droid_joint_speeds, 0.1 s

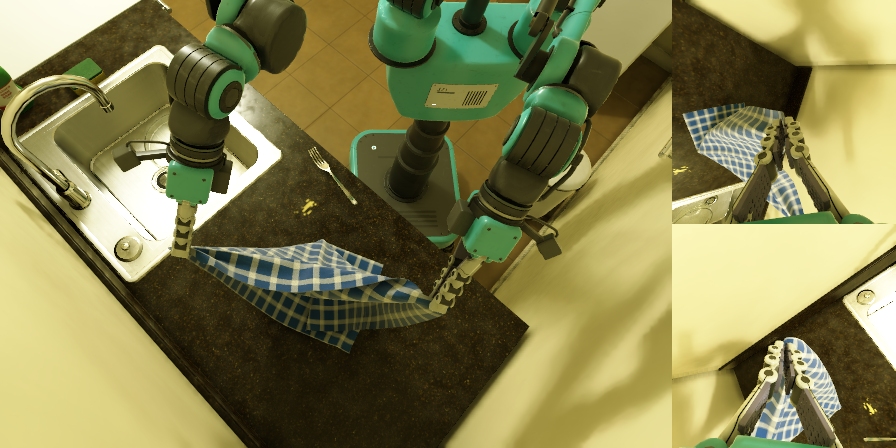R joints 35 30 94 1 57 57, 647 -597 598, 46 -29 -84, -88 -4 -47, 2. L joints -30 39 90 -1 53 107, 732 -220 596, 52 -29 -80, 81 -13 57, 3. Torso joints 323. Camera 857 -402 1220, -36 5 -93, 2 100 4

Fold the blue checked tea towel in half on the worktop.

[-0.06, 0.10, -0.38, 0.00, -0.65, 0.40, 1.00, 0.06, 0.11, -0.34, -0.03, -0.71, -0.04, 0.96, 0.000]
